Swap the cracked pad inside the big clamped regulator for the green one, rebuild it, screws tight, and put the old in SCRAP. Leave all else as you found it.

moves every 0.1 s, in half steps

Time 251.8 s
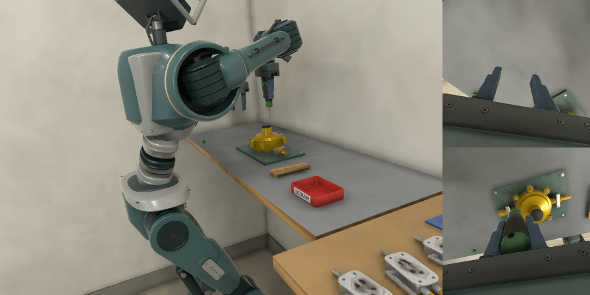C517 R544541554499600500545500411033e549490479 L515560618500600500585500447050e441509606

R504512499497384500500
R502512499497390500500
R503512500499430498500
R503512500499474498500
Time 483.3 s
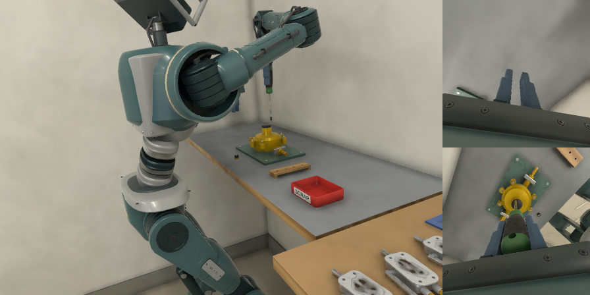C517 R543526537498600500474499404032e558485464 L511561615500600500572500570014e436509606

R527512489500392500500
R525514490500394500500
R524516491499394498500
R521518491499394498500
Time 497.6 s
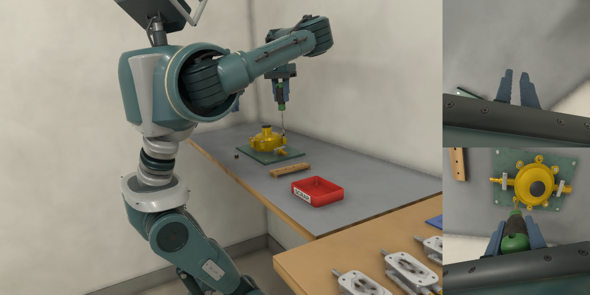C517 R553542533501600501441500581032e563491458 L511561615500600500572500570014e436509606

R501506502502618499500
R501506502502618499500
R501506502502616499500
R501506502502610499500
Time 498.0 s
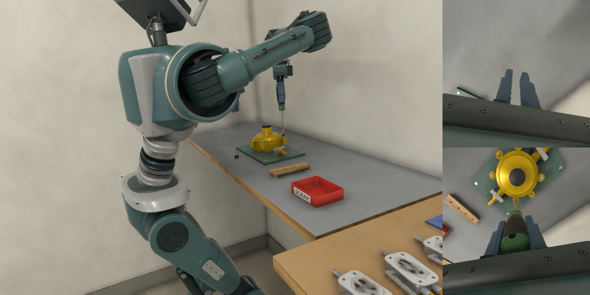C517 R553542533501600500523500597032e562488458 L511561615500600500572500570014e436509606

R501498502502568499500
R501492502502520499500
R501490502500458500500
R500494500500412500500
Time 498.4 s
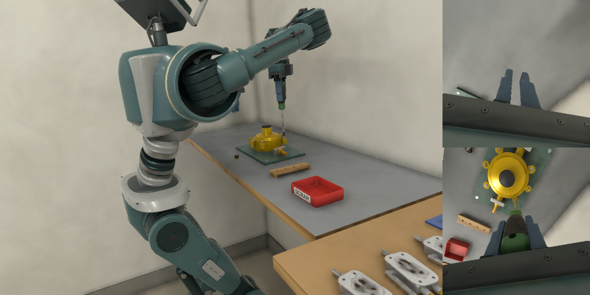C517 R553541533501600500538500593032e561487458 L511561615500600500572500570014e436509606

R500500500500390500500
R500500500501386502500
R500500500501386502500
R500500500500386500500
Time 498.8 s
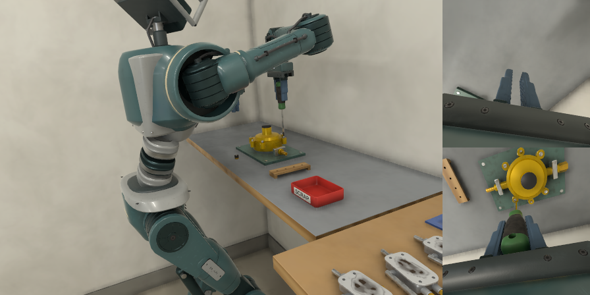C517 R553541533501600501457499590032e563491457 L511561615500600500572500570014e436509606

R500500500500386500500
R498500501500386500500
R500500500500384500500e501506502
R499500498500384500500
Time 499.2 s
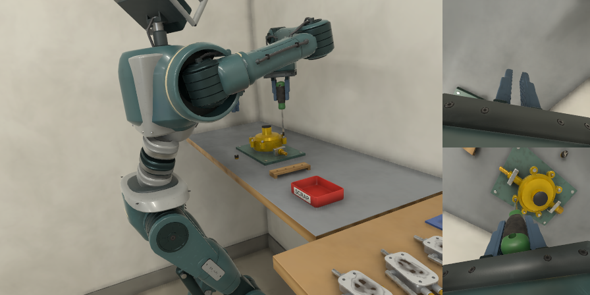C517 R553541533500600502404499527032e563493458 L511561615500600500572500570014e436509606

R499498498500386500500
R500500500498386501500
R500500500498384501500
R500500500500384500500
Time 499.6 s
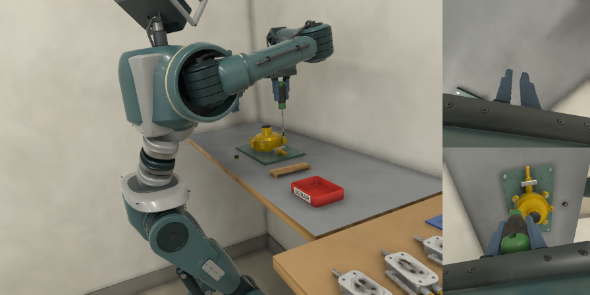C517 R553541533498600500417499445032e564495458 L511561615500600500572500570014e436509606

R500500500500384500500
R500498500500386500500
R500498500498386501500
R499500498498386501500
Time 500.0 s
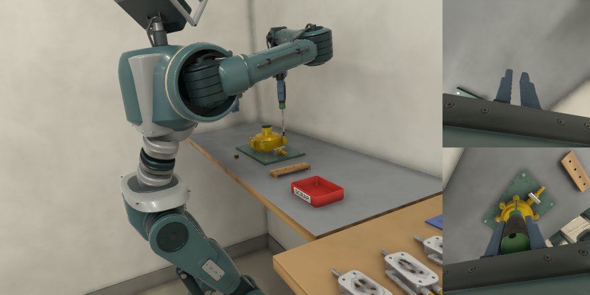C517 R553541533499600499488499401032e564497459 L511561615500600500572500570014e436509606

R499500498500386500500
R500500500500384500500
R500500500498386501500
R500502500498394501500
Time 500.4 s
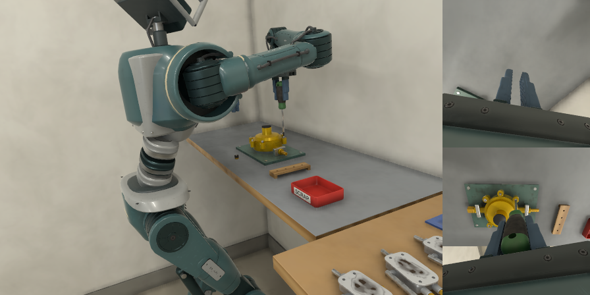C517 R553541532499600498567499426032e564499460 L511561615500600500572500570014e436509606

R500508500500434500500
R500512500500476500500
R500510500
R500506500500500500500
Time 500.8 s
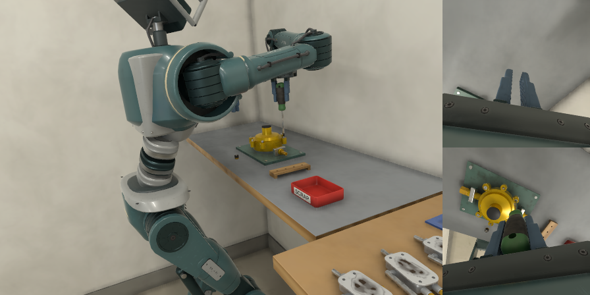C517 R553542532500600498586499449032e564500460 L511561615500600500572500570014e436509606

hold
hold
R500506500500548500500
R500506500500596500500
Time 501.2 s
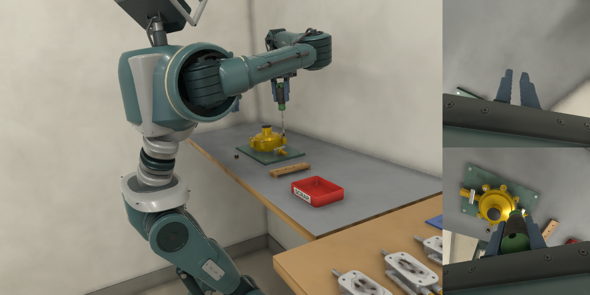C517 R553542532500600498579499438032e564500460 L511561615500600500572500570014e436509606

R500506500500616500500
R500506500501616502500
R500506500501616502500
R500506500500616500500e501490494
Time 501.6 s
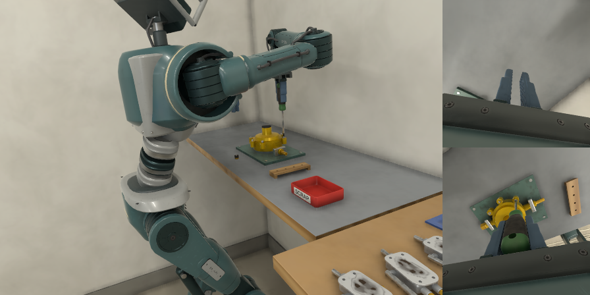C517 R553542532499600499506499400032e564499459 L511561615500600500572500570014e436509606

R498506501500618500500
R498506501500618500500
R501506502500616500500
R501506502501618502500
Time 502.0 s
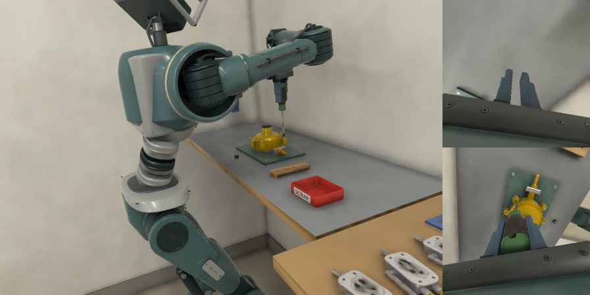C517 R553542533499600500429499430032e564497459 L511561615500600500572500570014e436509606

R500506500502618499500
R498506501502618499500
R501506502502618499500
R501506502501618502500
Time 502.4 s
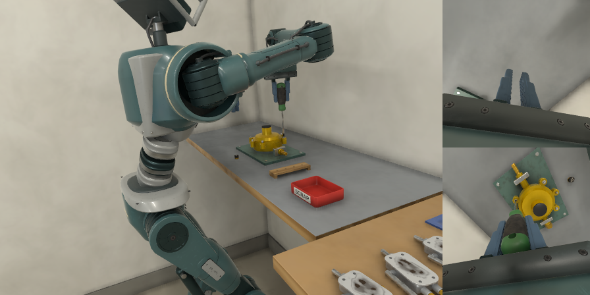C517 R553542533500600501400500509032e564495458 L511561615500600500572500570014e436509606

R501506502502616499500
R500506503502616499500
R501506502502618499500
R501506502502618499500
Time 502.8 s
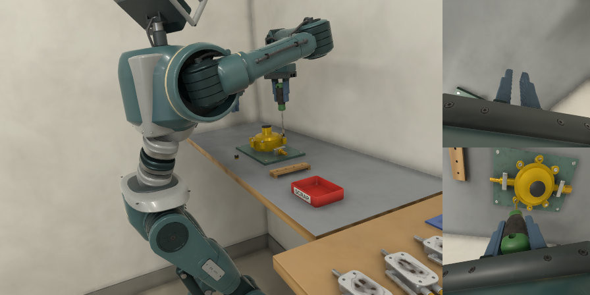C517 R553543533501600501441500581032e563493458 L511561615500600500572500570014e436509606

R501506502502618499500e496482498
R501506502502618499500
R501506502502618499500
R501506502502608499500
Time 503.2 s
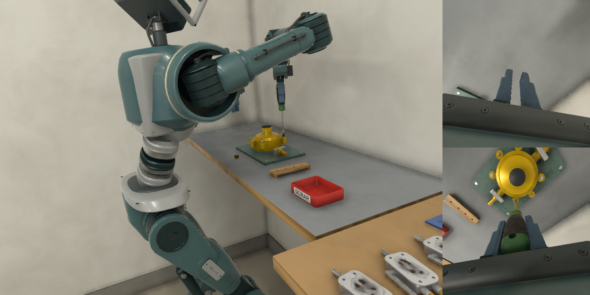C517 R553543533501600500523500597032e562489458 L511561615500600500572500570014e436509606

R501498502502570499500
R501492502502518499500
R501490502502458499500
R500494500500412500500
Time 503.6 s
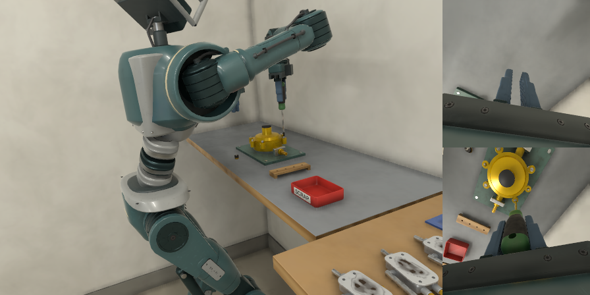C517 R553541533502600500538499593032e562488458 L511561615500600500572500570014e436509606

R499500498498390501500
R500500500500386500500
R500500500500386500500
R500500500500386500500
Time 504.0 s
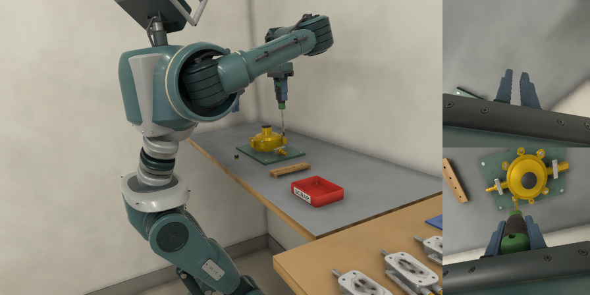C517 R553541533501600501457500590032e563491458 L511561615500600500572500570014e436509606

R498500501501386502500
R500500500498384501500
R500500500500386500500
R498500501500386500500
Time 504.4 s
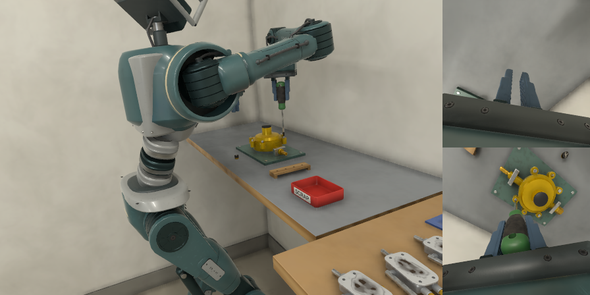C517 R553541533500600502403499526032e564494458 L511561615500600500572500570014e436509606

R499498498500386500500
R500500500498384501500
R500500500498386501500
R500500500500386500500
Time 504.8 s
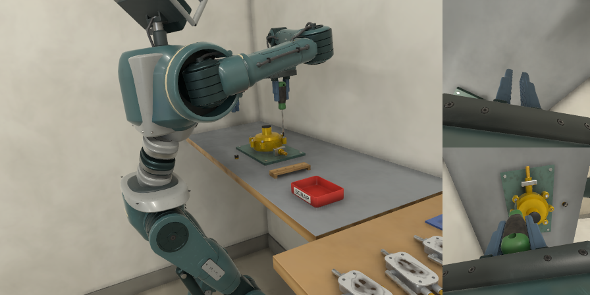C517 R553541533498600500417499445032e564497459 L511561615500600500572500570014e436509606

R500500500500386500500
R499500498500384500500
R500500500498386501500
R500498500498386501500
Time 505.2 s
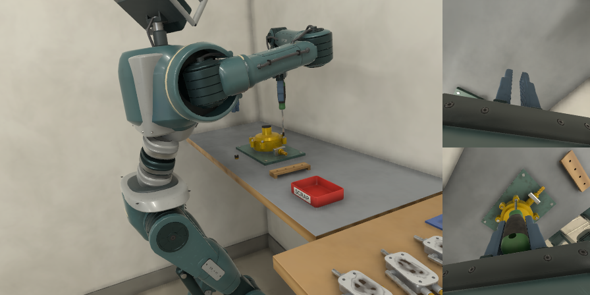C517 R553541533499600499487499401032e564498459 L511561615500600500572500570014e436509606

R500498500500386500500
R499500498500386500500
R500500500498386501500
R500502500498392501500
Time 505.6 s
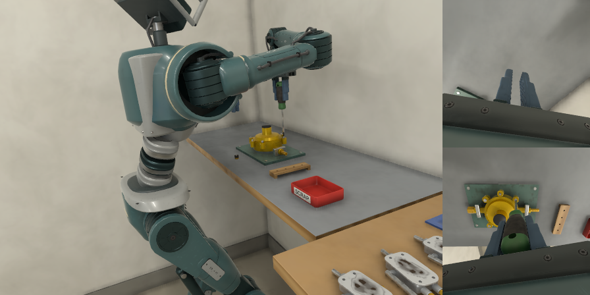C517 R553541532500600498567499426032e564500460 L511561615500600500572500570014e436509606

R500508500500434500500
R500514500500474500500
R500510500
hold
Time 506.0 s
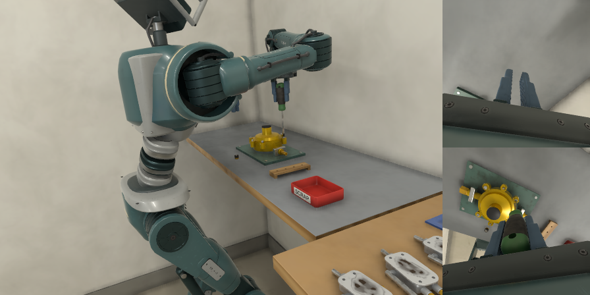C517 R553543533500600498586499449032e564501460 L511561615500600500572500570014e436509606

hold
R502506499500550500500
R500506500500596500500
R500506500500614500500
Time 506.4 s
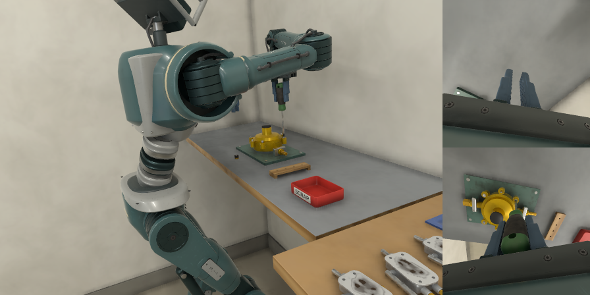C517 R553543532500600498572499430032e564500460 L511561615500600500572500570014e436509606

R500506500500616500500
R500506500500618500500e501490494
R500506500500618500500
R500506500500616500500
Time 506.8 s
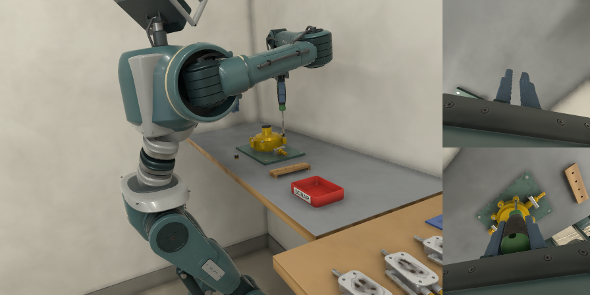C517 R553543533499600499484499401032e564498459 L511561615500600500572500570014e436509606

R500506500500616500500
R500506500500618500500
R498506501502618499500
R498506501502618499500
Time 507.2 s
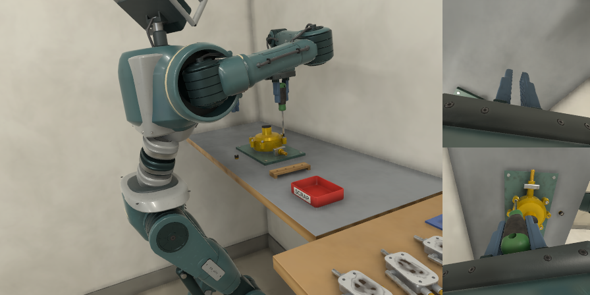C517 R553543533499600500421499438032e564497458 L511561615500600500572500570014e436509606

R501506502501618502500
R501506502501618502500
R501506502502616499500
R500506503502616499500
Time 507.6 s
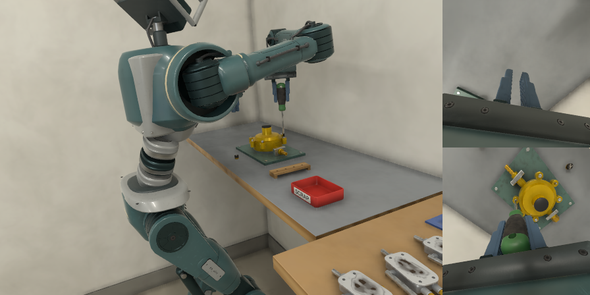C517 R553543533500600501404500529032e564495458 L511561615500600500572500570014e436509606

R501506502502618499500
R501506502502618499500
R501506502502616499500
R501506502502616499500
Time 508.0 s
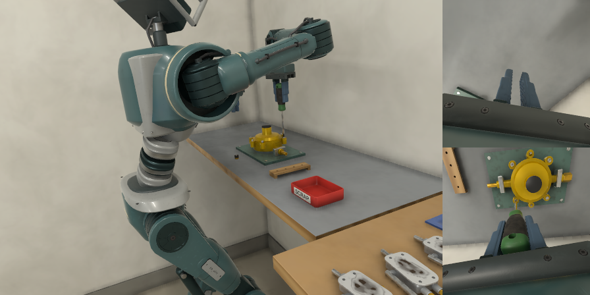C517 R553543533501600500460500592032e563493458 L511561615500600500572500570014e436509606

R501506502502616499500
R501506502502618499500
R501506502502610499500
R501498502502570499500
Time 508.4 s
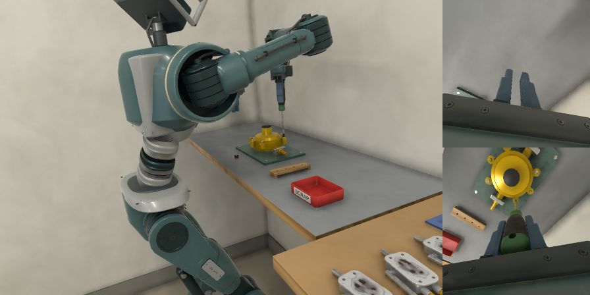C517 R553543532501600500541500591032e562490458 L511561615500600500572500570014e436509606

R501492502502520499500
R501490502502458499500
R500494500500412500500
R499500498498392501500
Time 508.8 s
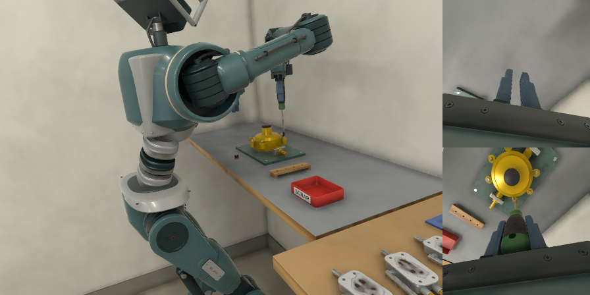C517 R553541533501600500519499598032e563490458 L511561615500600500572500570014e436509606

R500500500500386500500
R500500500500384500500
R500500500500386500500
R498500501501386502500
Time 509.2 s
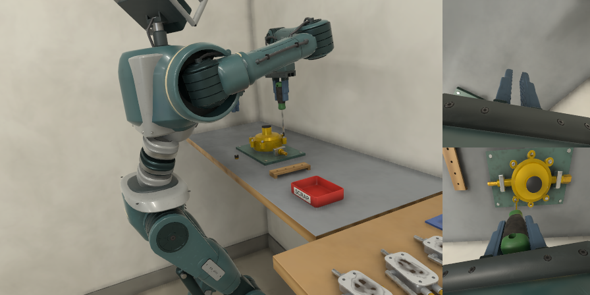C517 R553542533501600501438500579032e563493458 L511561615500600500572500570014e436509606

R498500501498386501500
R500500500500386500500
R500498500500386500500
R500500500500384500500
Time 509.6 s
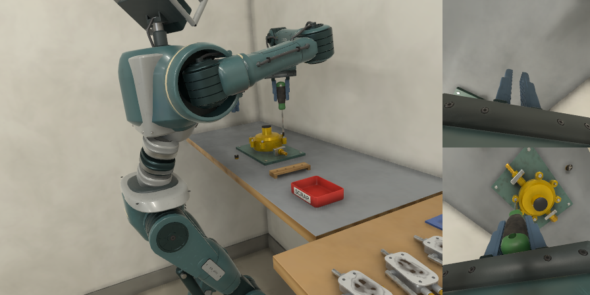C517 R553541533500600501400499505032e564496458 L511561615500600500572500570014e436509606

R500500500498386501500
R499500498498386501500
R499500498500386500500
R500500500501384502500
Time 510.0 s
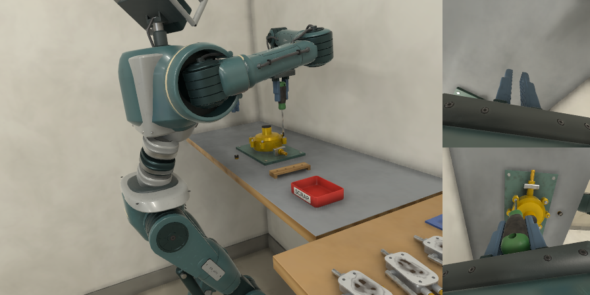C517 R553542533499600500430499429032e564498459 L511561615500600500572500570014e436509606

R500498500498384501500
R500500500500386500500
R498500501500384500500
R500500500500384500500
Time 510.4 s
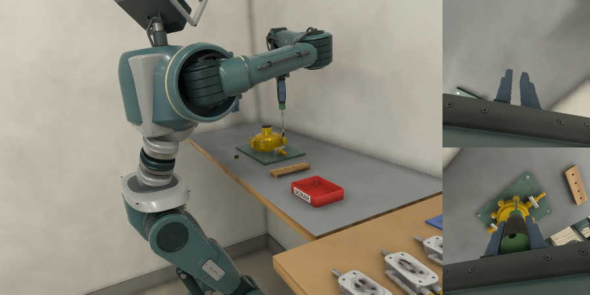C517 R553542533499600499509499400032e564500459 L511561615500600500572500570014e436509606

R500500500498386501500
R502500499498386501500
R500500500500392500500
R500506500500432500500
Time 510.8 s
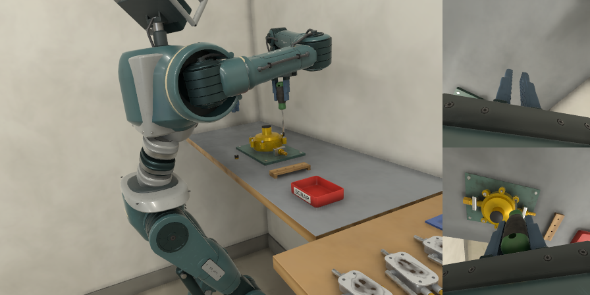C517 R553542533500600498580499440032e564501460 L511561615500600500572500570014e436509606

R499514498500476500500
hold
R500506500
hold
hold
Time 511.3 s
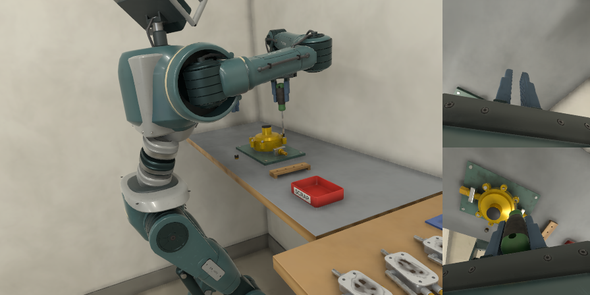C517 R553543532500600498586499449032e564501460 L511561615500600500572500570014e436509606

R500506500500548500500
R500506500500598500500
R501506502500616500500
R501506502500618500500e501492494
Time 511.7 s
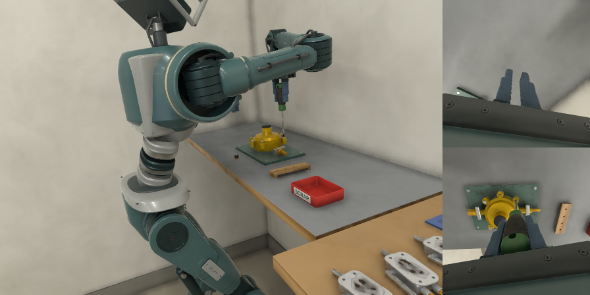C517 R553543533499600499546499411032e564501460 L511561615500600500572500570014e436509606

R500506500500620500500
R500506500502618499500
R500506500500618500500
R500506500500620500500
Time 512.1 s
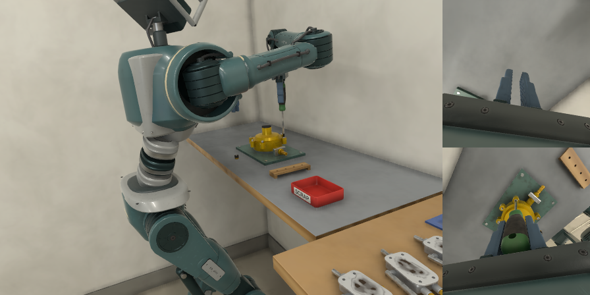C517 R553543533499600500462499408032e564499459 L511561615500600500572500570014e436509606

R500506500500620500500
R498506501502620499500
R500506503502620499500
R501506502501620502500
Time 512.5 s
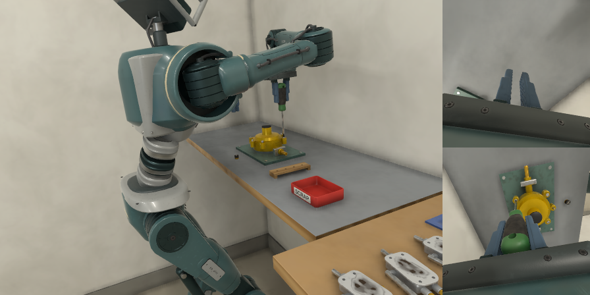C517 R553543533500600500405500469032e564497458 L511561615500600500572500570014e436509606

R501506502503622500500
R501506502503624500500
R501506502502622499500
R501506502502618499500
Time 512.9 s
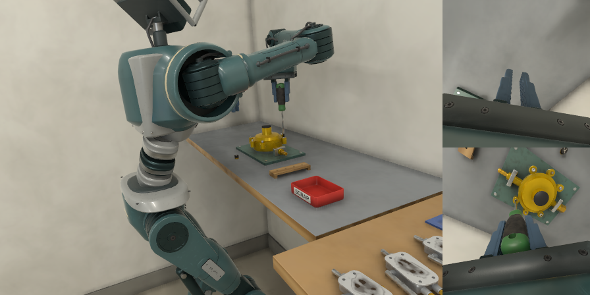C517 R553543533500600501415500552032e564496458 L511561615500600500572500570014e436509606

R501506502502592499500
R501506502503564500500
R501506502503550500500
R501506502501548502500
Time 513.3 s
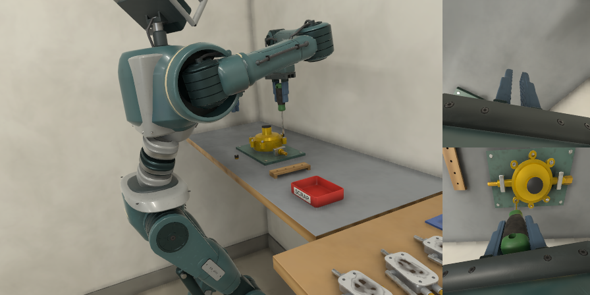C517 R553543532501600501449500586032e564494458 L511561615500600500572500570014e436509606

R500500500500496500500
hold
hold
hold
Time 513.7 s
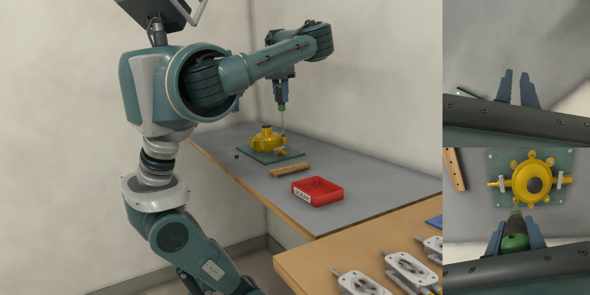C517 R553543532501600501447500585032e564494458 L511561615500600500572500570014e436509606

hold
R501490502
R501478502
R500470500500496500500
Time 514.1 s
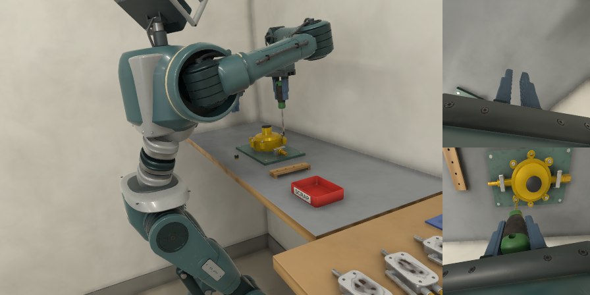C517 R553540533501600501447500585032e563493458 L511561615500600500572500570014e436509606

R498468501500488500500
R497472505500458500500
R495480509500426500500
R493486513500408500500
